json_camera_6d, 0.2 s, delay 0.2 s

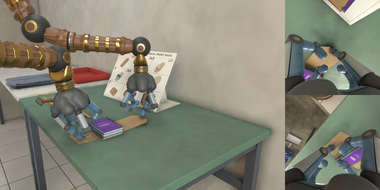R -223 144 837, 15 91 37, 78 -34 52, 14, tips 0 1 178, 34 0 132, 0 34 132, -34 0 132. L -4 79 1025, 1 96 28, 81 -17 55, 18, tips 0 4 180, 34 0 132, 0 -34 132, -34 0 132. Base. Camera 1184, -1 -96 -27
{"right": {"position": [-0.223, 0.144, 0.837], "rotation": [-0.602, -0.215, 0.769, 0.784, -0.342, 0.518], "gripper": 0.014, "thumb": [0.000, 0.001, 0.178], "index": [0.034, 0.000, 0.132], "middle": [0.000, 0.034, 0.132], "ring": [-0.034, 0.000, 0.132]}, "left": {"position": [-0.004, 0.079, 1.025], "rotation": [-0.581, -0.221, 0.783, 0.814, -0.174, 0.554], "gripper": 0.018, "thumb": [0.000, 0.004, 0.180], "index": [0.034, 0.000, 0.132], "middle": [0.000, -0.034, 0.132], "ring": [-0.034, 0.000, 0.132]}, "base": [0.000, 0.000, 0.000]}

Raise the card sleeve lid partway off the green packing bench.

{"right": {"position": [-0.222, 0.147, 0.837], "rotation": [-0.602, -0.214, 0.770, 0.784, -0.342, 0.518], "gripper": 0.020, "thumb": [0.000, -0.005, 0.181], "index": [0.035, 0.000, 0.133], "middle": [0.000, 0.035, 0.132], "ring": [-0.034, 0.000, 0.132]}, "left": {"position": [-0.010, 0.052, 1.012], "rotation": [-0.579, -0.222, 0.784, 0.815, -0.168, 0.554], "gripper": 0.002, "thumb": [0.000, -0.004, 0.176], "index": [0.034, 0.000, 0.132], "middle": [0.000, -0.034, 0.133], "ring": [-0.034, 0.000, 0.133]}, "base": [0.000, 0.000, 0.000]}
